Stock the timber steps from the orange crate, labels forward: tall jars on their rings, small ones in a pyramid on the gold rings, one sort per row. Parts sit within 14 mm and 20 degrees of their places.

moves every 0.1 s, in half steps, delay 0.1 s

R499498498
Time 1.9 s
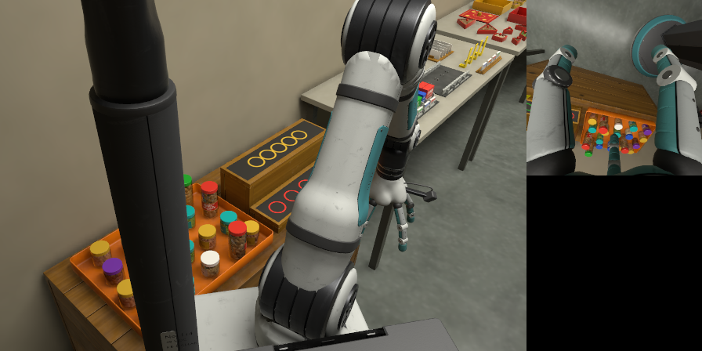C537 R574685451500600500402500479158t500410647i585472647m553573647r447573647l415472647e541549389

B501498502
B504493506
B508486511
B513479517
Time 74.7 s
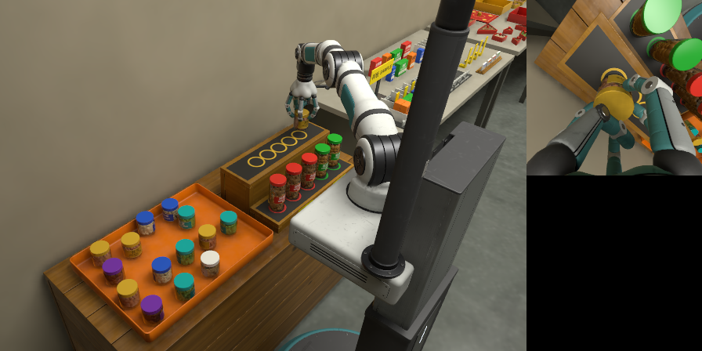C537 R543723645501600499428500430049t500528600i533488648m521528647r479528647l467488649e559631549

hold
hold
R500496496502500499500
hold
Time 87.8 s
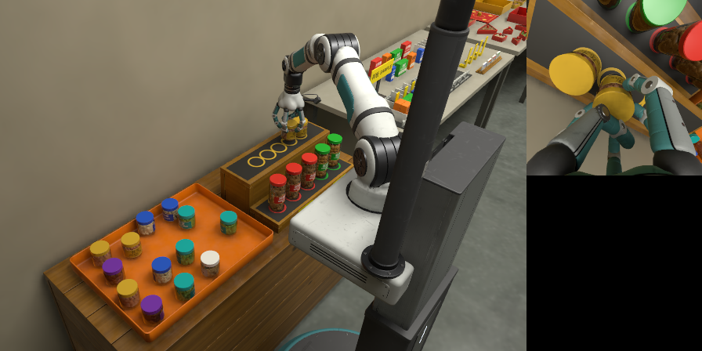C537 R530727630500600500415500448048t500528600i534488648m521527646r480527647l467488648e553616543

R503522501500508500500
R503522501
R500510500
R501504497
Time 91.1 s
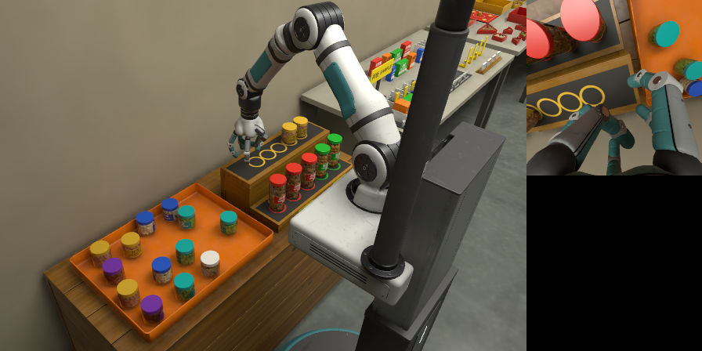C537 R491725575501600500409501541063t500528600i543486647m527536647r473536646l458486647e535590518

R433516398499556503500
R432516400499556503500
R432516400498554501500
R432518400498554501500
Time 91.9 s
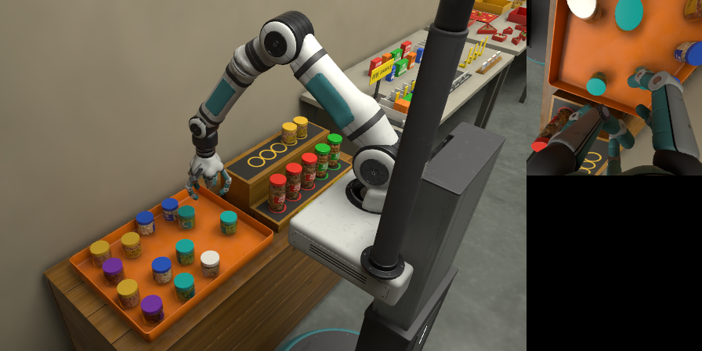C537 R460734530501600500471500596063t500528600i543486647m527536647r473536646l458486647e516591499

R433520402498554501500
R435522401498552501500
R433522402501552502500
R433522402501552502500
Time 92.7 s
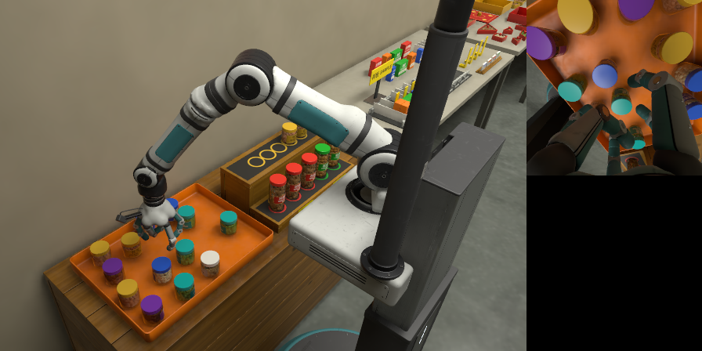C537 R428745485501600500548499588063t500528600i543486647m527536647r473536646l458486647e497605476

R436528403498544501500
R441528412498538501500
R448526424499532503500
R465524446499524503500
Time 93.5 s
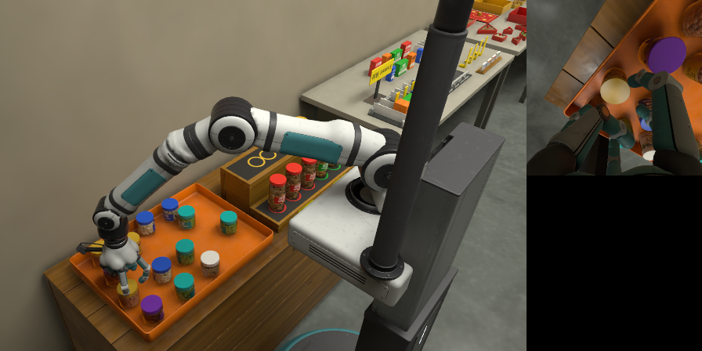C537 R410755458500600500579500561063t500528600i543486647m527536647r473536646l458486647e488626461

R503498501
hold
hold
R504496502
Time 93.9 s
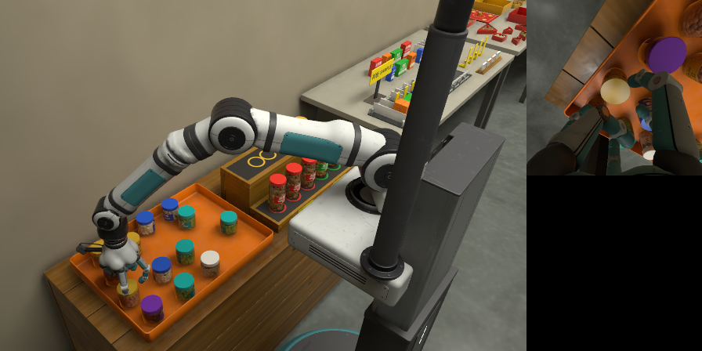C537 R410755458500600500579500561063t500528600i543486647m527536647r473536646l458486647e488626461

R505498504
hold
hold
hold
R503524501
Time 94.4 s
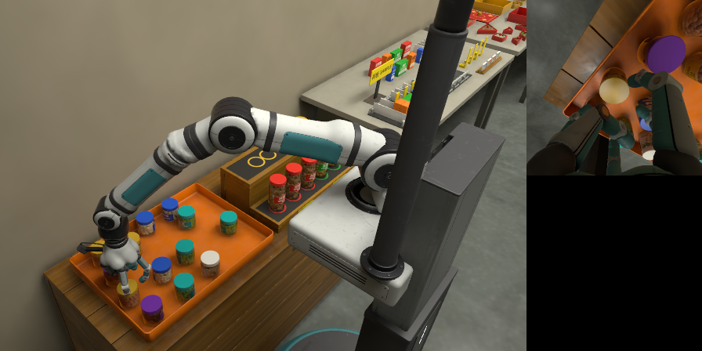C537 R410755459500600500579500561063t500528600i543486647m527536647r473536646l458486647e488626461

R503550501
R503554501
R503540501
R503524501
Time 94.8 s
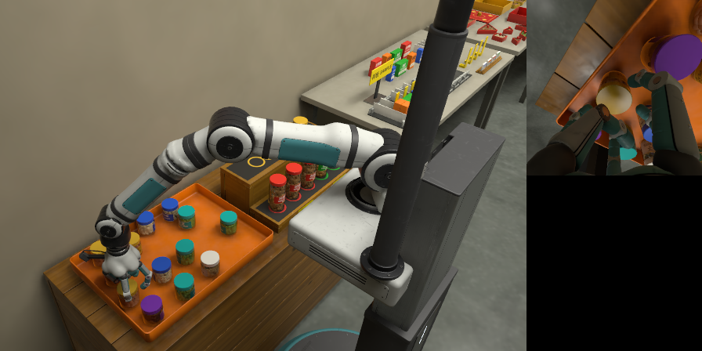C537 R410764459500600500579500561063t500528600i543486647m527536647r473536646l458486647e487633461

R503512501
R503504501
hold
hold
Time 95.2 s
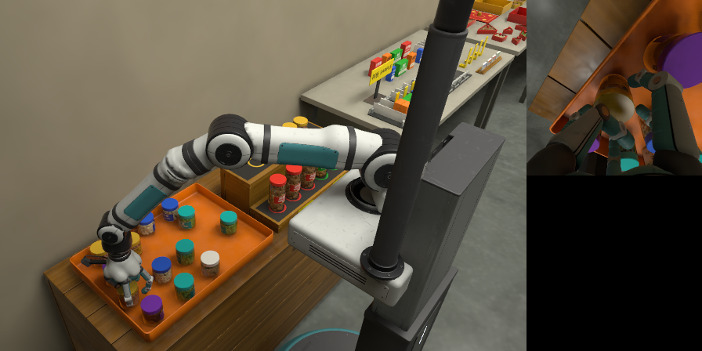C537 R410768459500600500579500561063t500528600i543486647m527536647r473536646l458486647e486637461

hold
Ri489503500m493492500r506492500l511504500
Rl510504500
Ri489503500l511504500
Ri493502500l507502500
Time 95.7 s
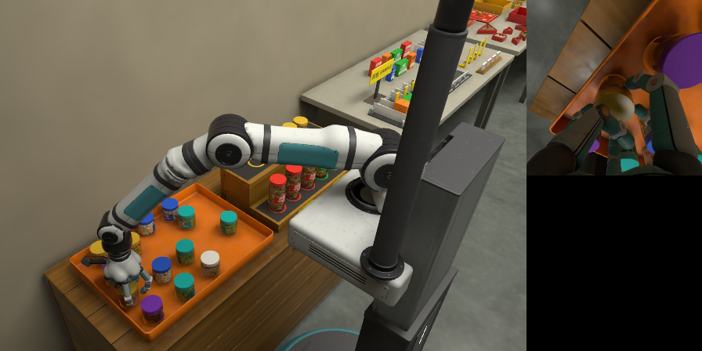C537 R410768459500600500579500561055t500528600i536488647m523532647r477532646l464488647e486637461

Ri489504499m499498500r502498500l512503499
Ri488504498m498496499r503497500l513503498
Ri487504497m497495499r504495500l514503497
Ri484504495m497493498r505493499l517504494
Ri482504493m496492497r505492498l518504493
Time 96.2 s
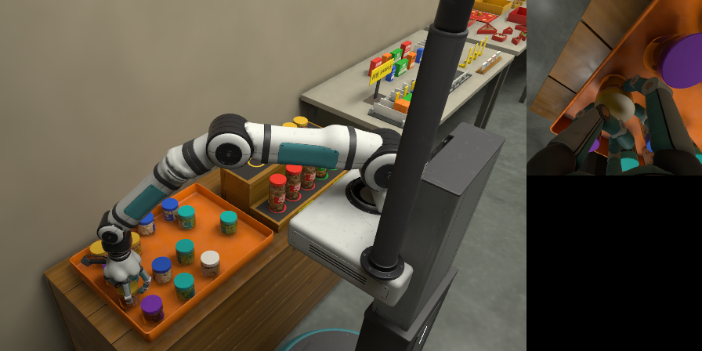C537 R410768459500600500579500561051t500528600i534489649m521530647r479529647l466489649e486636461

Rm495491497r505492497
hold
hold
R502474499501496502500
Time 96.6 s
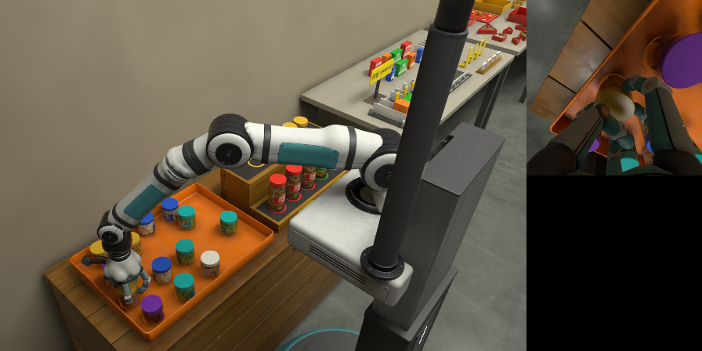C537 R410768459500600500579500561049t500528600i534488648m521528647r480528647l467489649e486637461

R504444502501490502500
R514412517500476500500
R528396537500462500500
R541398557500456500500
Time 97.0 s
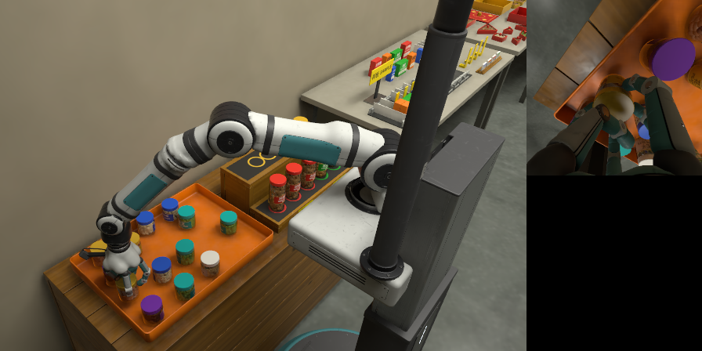C537 R411757461500600500573500568048t500528600i534487648m521527647r480528647l467488649e488626462

R554412575499452498500
R561428587499448498500
R567440593502446499500
R568450597502446499500
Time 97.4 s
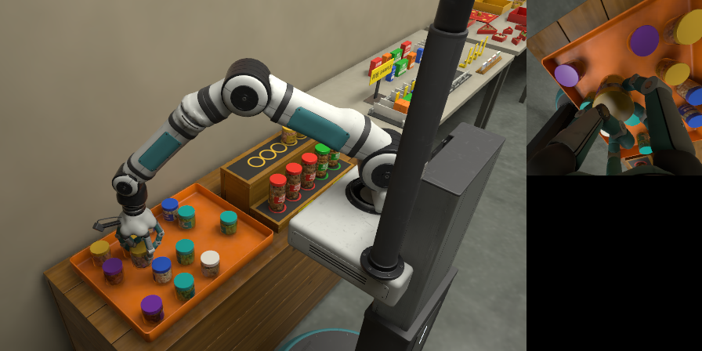C537 R422738476499600499544501590048t500528600i534487648m521527647r480527647l467488649e496605470

R569454599502444499500
R570460600501442497500
R571466602499442498500
R571470602500440500500
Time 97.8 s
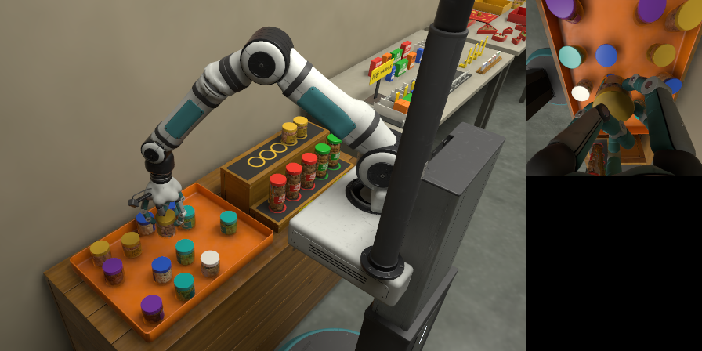C537 R437728498500600500502500600048t500528600i534487648m521527647r480527647l467488649e507592480

R573472601502438499500
R574474603502438499500
R572476604502438499500
R572480604502438499500
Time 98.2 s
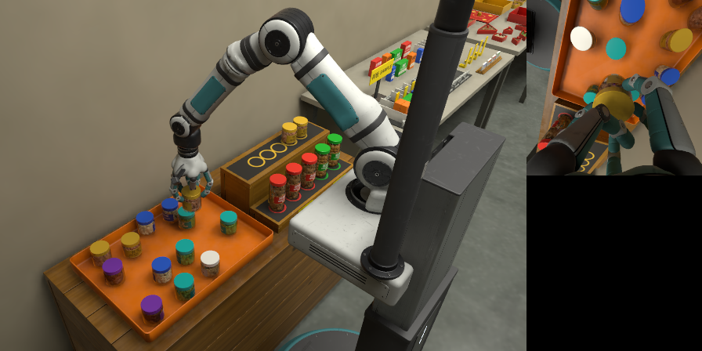C537 R452722521499600499457500590048t500528600i534487648m521527647r480527647l467488649e516586491

R574482603502436499500
R574484603500436500500
R572486604500438500500
R572488604502438499500
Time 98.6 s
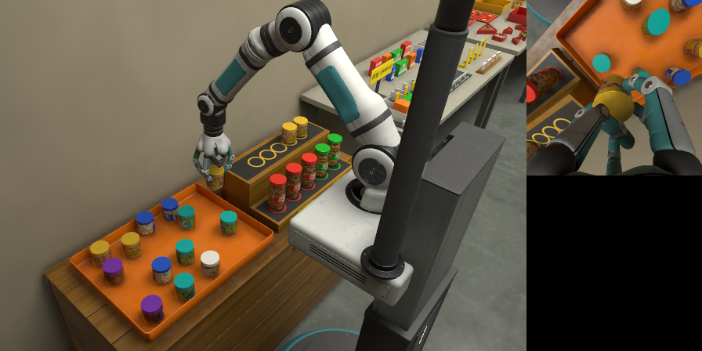C537 R468719544499600499420500560048t500528600i534487648m521527647r480527647l467488649e525583501

R574488603502438499500
R574490603502440499500
R574492603502440499500
R572494604502440499500
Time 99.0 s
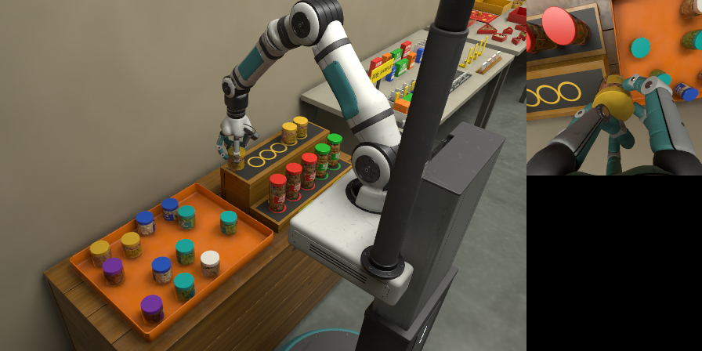C537 R484717567500600499402500517048t500528600i534487648m521527647r480527647l467488649e533585511

R572494604502442499500
R574498603502444499500
R573498601502446499500
R571502602502448499500
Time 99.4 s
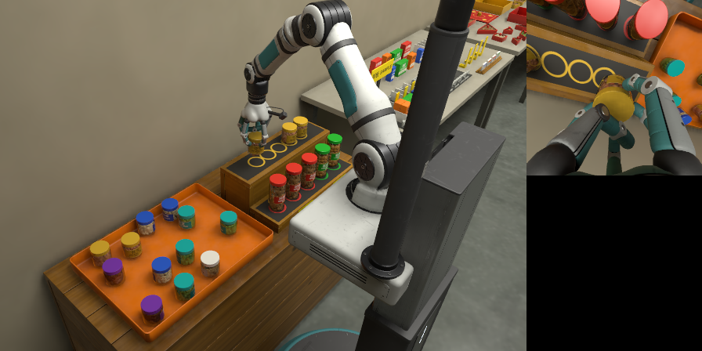C537 R500716590500600499404500473048t500528600i534487648m521527647r480527647l467488649e540590522

R569504599500450500500
R562508585500458500500
R549512566503468501500
R529520539503476501500
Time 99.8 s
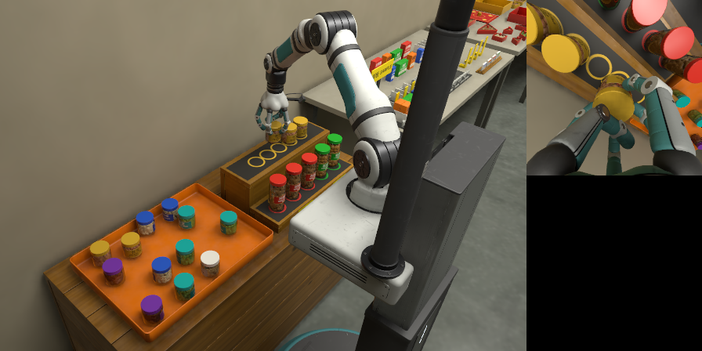C537 R515718612500600499420500440048t500528600i534487648m521527647r480527647l466488649e547600533

R512528516502482499500
R502534503502486499500
R499534498502488499500
R501520497
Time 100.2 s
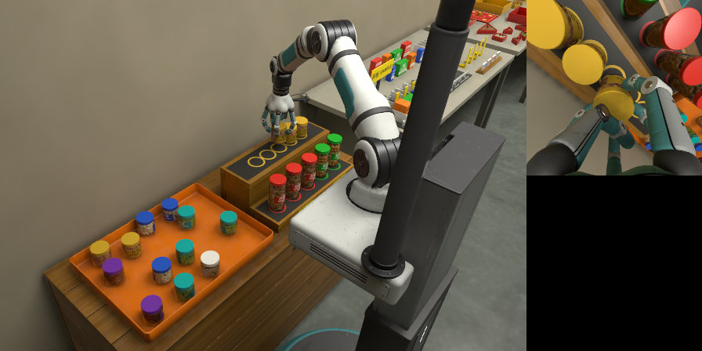C537 R519724618500600499430500428048t500528600i534487648m521527647r480527647l466488649e548606537

hold
hold
hold
hold
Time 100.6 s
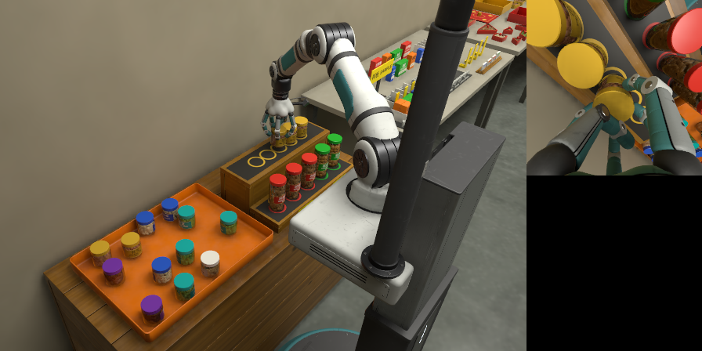C537 R520727618501600500432500427048t500528600i534487648m521527647r480527647l466488649e548608538

hold
R498496497
hold
hold
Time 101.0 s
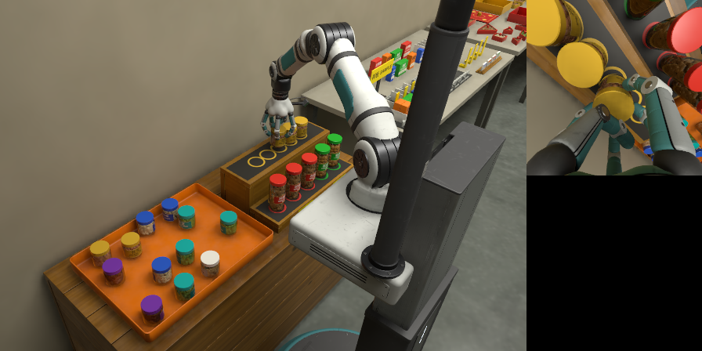C537 R519727618501600500432500427048t500528600i534487648m521527647r480527647l466488649e548608538

R501498497
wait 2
R504510500501496502500
R507522501501492502500
R506520499
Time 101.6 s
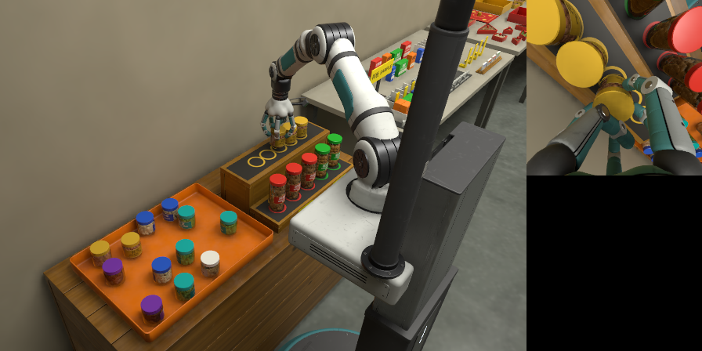C537 R519728618500600500433500426048t500528600i534487648m521527647r480527647l466488649e548608538

R502512499
hold
Ri494504497m499501499r500501499l506503497
Ri490507496m498502500l509505496
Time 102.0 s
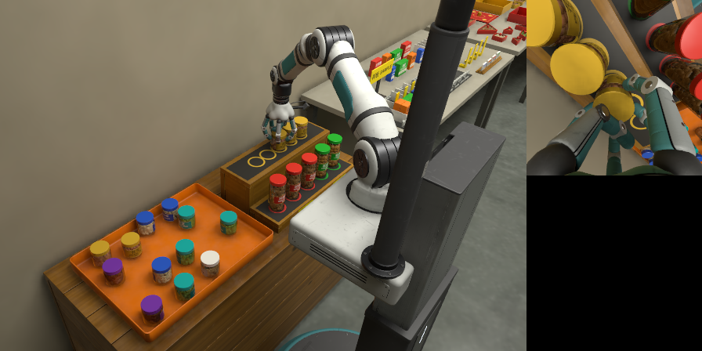C537 R520732618500600500435500424048t500528600i534487648m521527647r480528647l467488649e548610539

Ri487509494m497503499r500501498l511506495
R501500497i498503497m504509499r495508499l498500497
Ri504498498m506508499r493509499l492496498
Ri509493499m509507499r492510500l491494499
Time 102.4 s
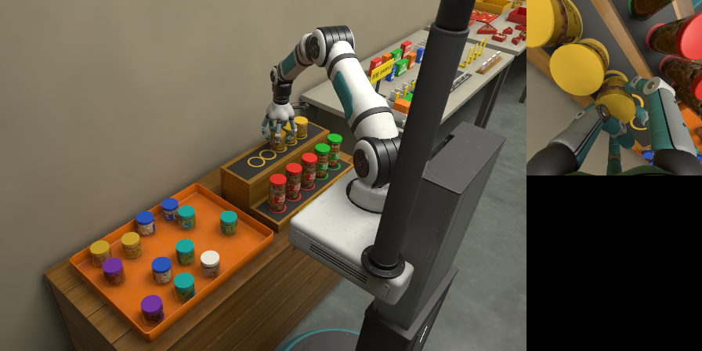C537 R520732618500600500435500424056t500528600i534492647m522534646r477533646l465490647e548610539

Ri512489501m505502500r496504501l487492501
Ri508494502m501499501r500499501l495497502
Ri503499501l499500501
Ri499503500r502497500l503502500
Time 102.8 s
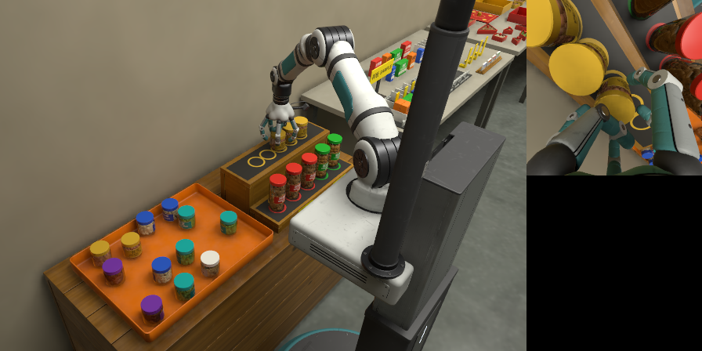C537 R520732618500600500435500424065t500528600i544483647m528537646r472538647l454484647e548610539

Rl503502499
Rm499500500
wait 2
R501480497
R501462497
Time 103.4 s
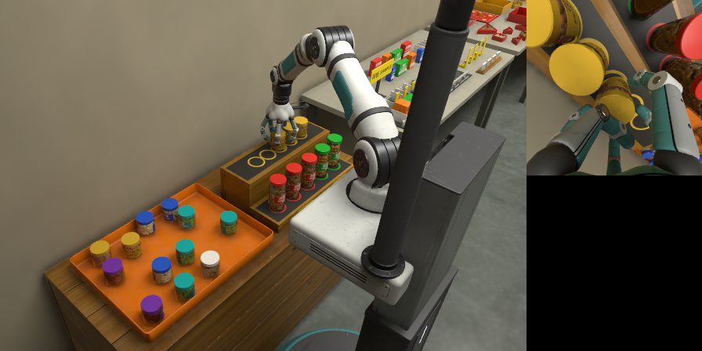C537 R520732618500600500435500424063t500528600i543485647m526537647r473536647l457486647e548610539

R501444497
R501440497498500501500
R502450499
R502466499
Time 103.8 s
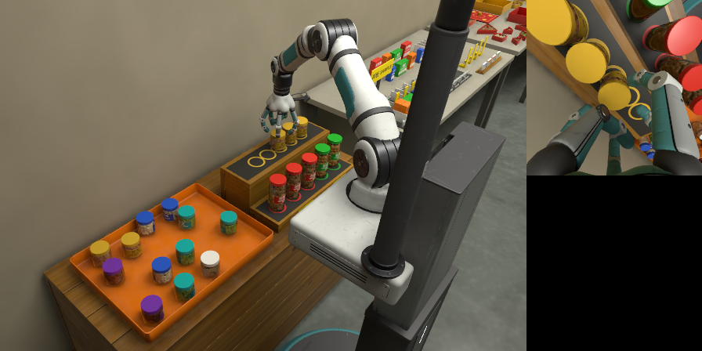C537 R520721618500600500435500424063t500528600i543486647m526537647r473536647l457486647e549604536

R501482497
hold
hold
hold
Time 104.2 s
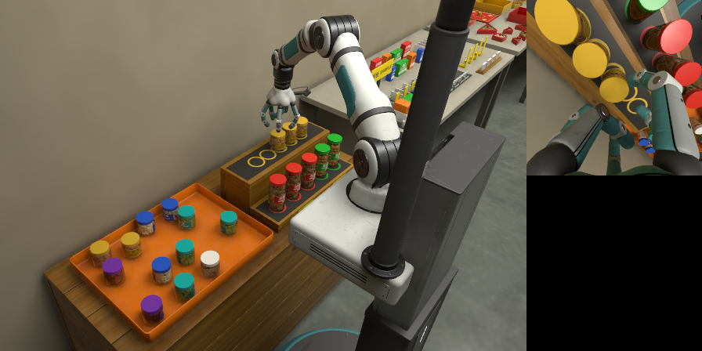C537 R520717618500600500435500424063t500528600i543486647m526537647r473536647l457486647e549602535

hold
B500501500
B501508500
B502521500
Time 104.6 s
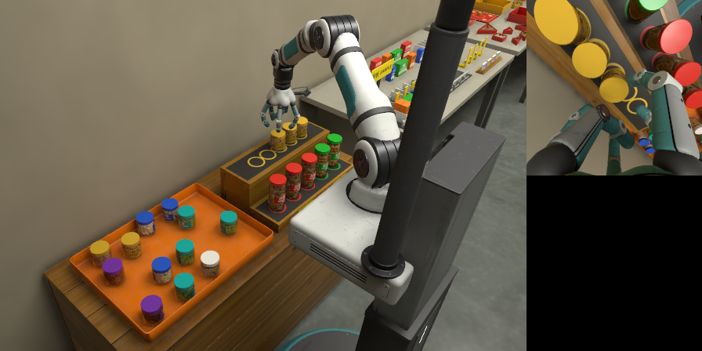C537 R520717618500600500435499424063t500528600i543486647m526537647r473536647l457486647e549602535

B503536500
B503547500
B504555500
B505557500
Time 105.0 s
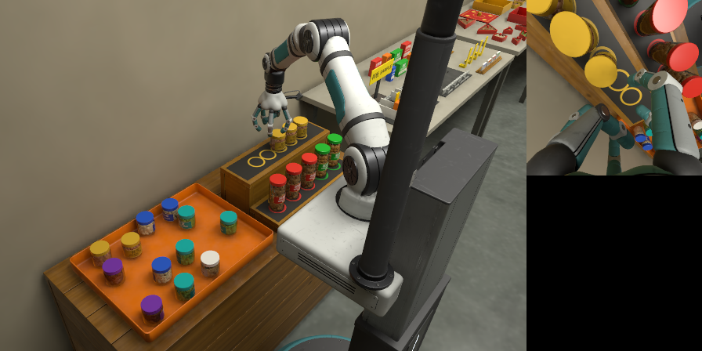C537 R510717608500600500435499424063t500528600i543486647m526537647r473536647l457486647e539602525

B505555500
B504549500
B503539500
B502526500
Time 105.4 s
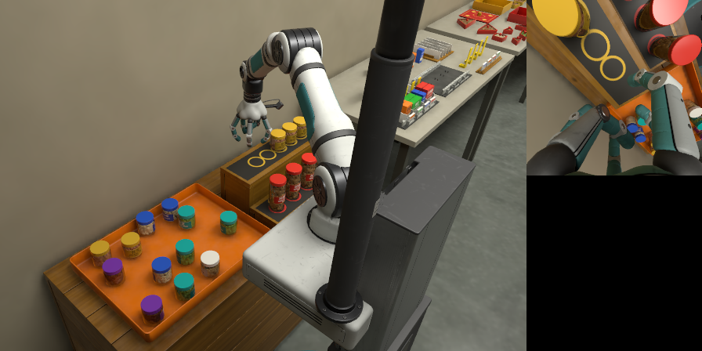C537 R492717590500600500435500424063t500528600i543486647m526537647r473536647l457486647e522602507

B501512500
hold
hold
hold
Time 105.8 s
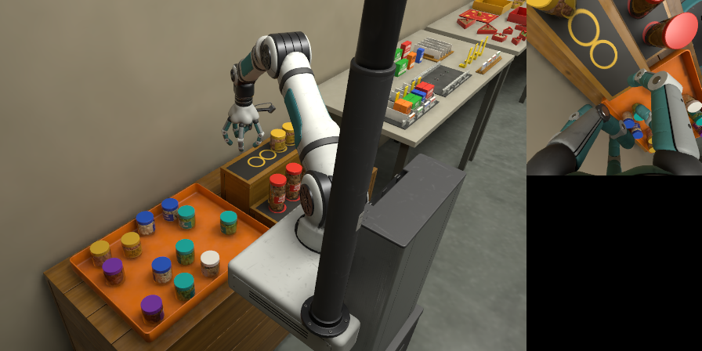C537 R488717585500600500435500424063t500528600i543486647m526537647r473536647l457486647e517602502

hold
hold
hold
hold
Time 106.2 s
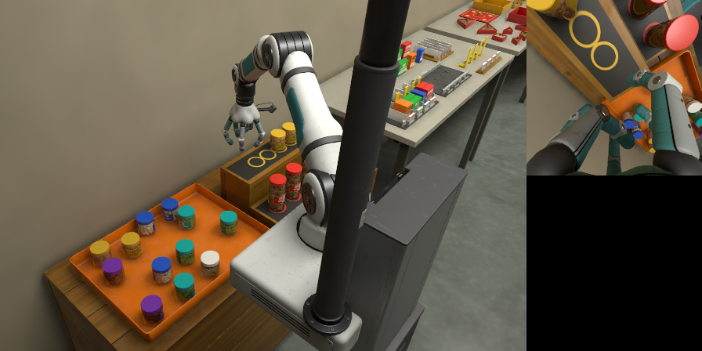C537 R488717585500600500435499424063t500528600i543486647m526537647r473536647l457486647e517602502

hold
R482504480
R460512461
R434520441500504500500
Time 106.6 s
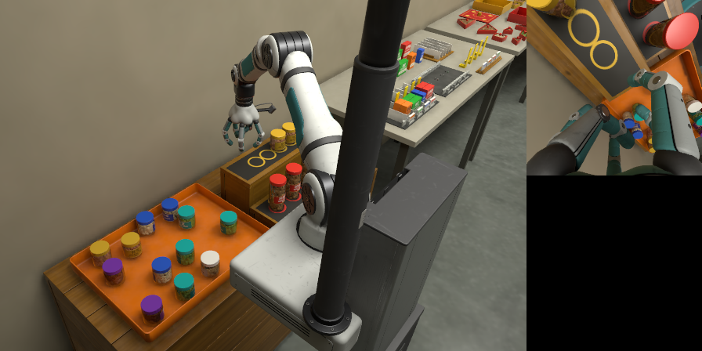C537 R486718584500600500435499424063t500528600i543486647m526537647r473536647l457486647e516602502

R418528424500506500500
R410532418500506500500
R408532419500506500500
R410532418500506500500
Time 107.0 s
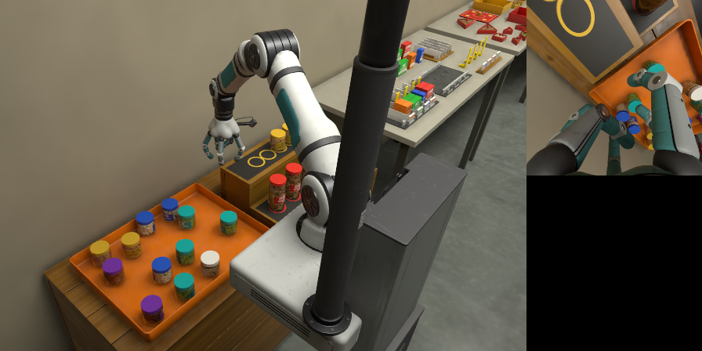C537 R469724569500600500432500427063t500528600i543486647m526537647r473536647l457486647e507600497

R411532415501506502500
R410532418501508502500
R410534418500508500500
R410534418498506501500
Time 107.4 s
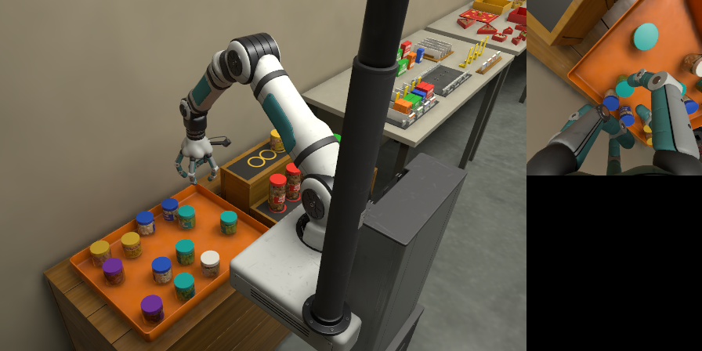C537 R449731551500600500428500430063t500528600i543486647m526537647r473536647l457486647e496601490

R410534418499506503500
R409536420501508502500
R411538419500508500500
R412538421498506501500
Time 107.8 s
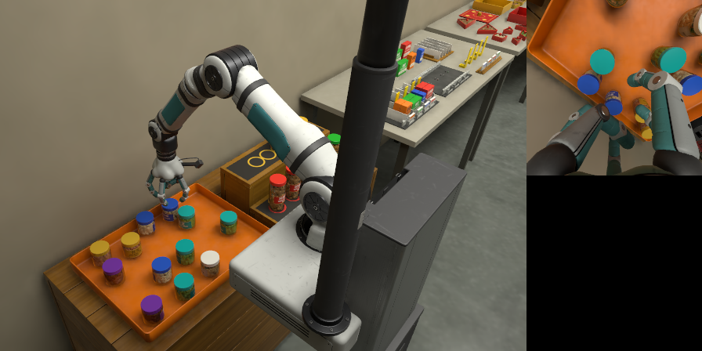C537 R428740532500600501424501435063t500528600i543486647m526537647r473536647l457486647e483607483

R415538422499506503500
R422540427
R431538435500504500500
R451532454
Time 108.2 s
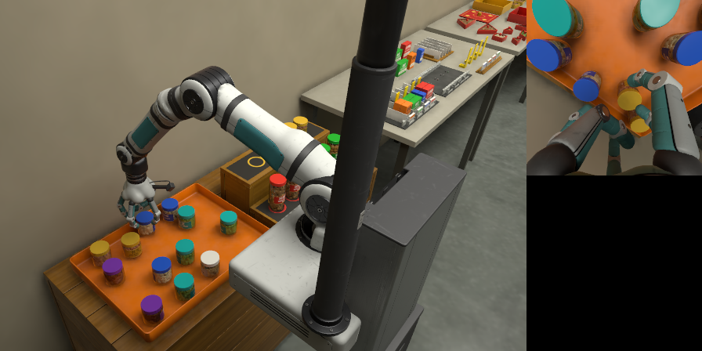C537 R408749515500600500422500438063t500528600i543486647m526537647r473536647l457486647e472617475

R472526475499502503500
R491512492
R499502498
hold
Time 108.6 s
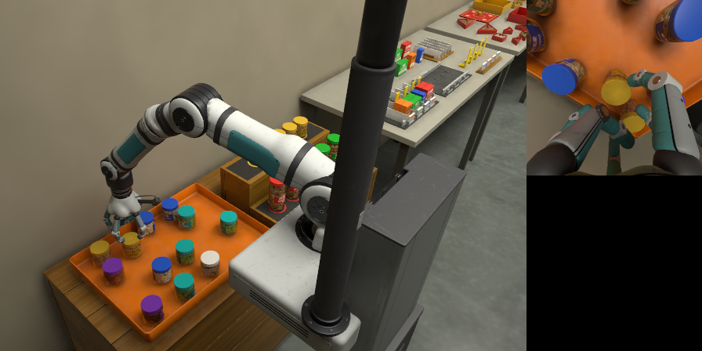C537 R401755508500600500420500440063t500528600i543486647m526537647r473536647l457486647e467624472

hold
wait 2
R505496502
hold
R504498502
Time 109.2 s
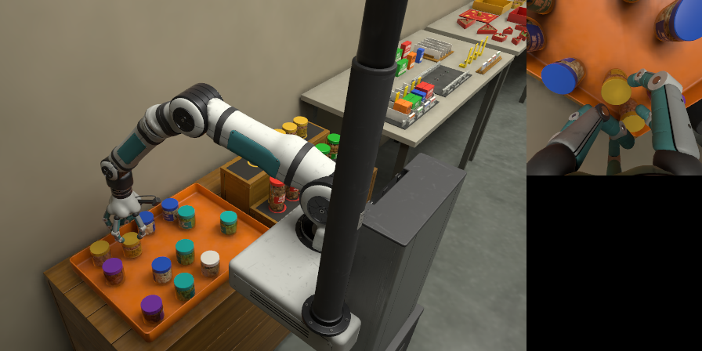C537 R401755508500600500420500439063t500528600i543486647m526537647r473536647l457486647e467624472

hold
hold
hold
R501524497
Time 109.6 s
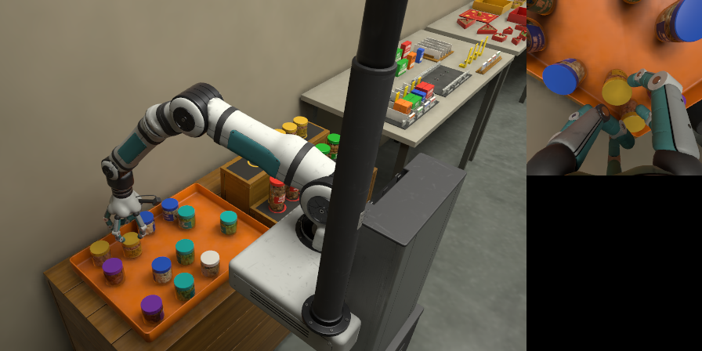C537 R401755509500600500420500439063t500528600i543486647m526537647r473536647l457486647e468624472

R499550494
R499554494
R498540497
R502526499500500500500
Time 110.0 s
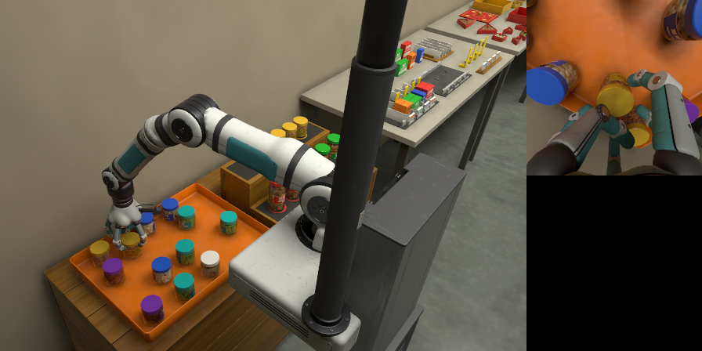C537 R400765508500600500420500439063t500528600i543486647m526537647r473536647l457486647e466631472

R504514500
R503504501
hold
hold
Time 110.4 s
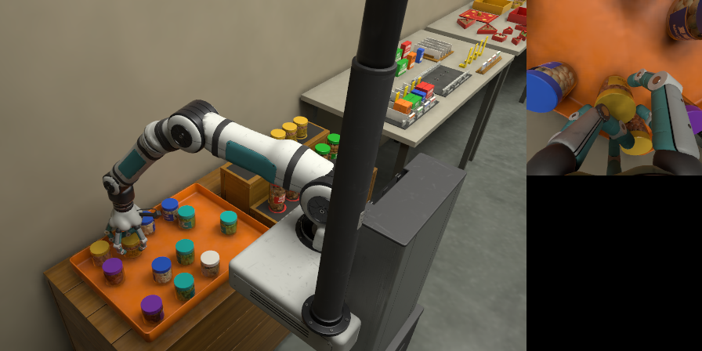C537 R400768508500600500420500439063t500528600i543486647m526537647r473536647l457486647e465635472

hold
Ri489504500m494491500r506492500l510504501
hold
Ri489504500l511504500
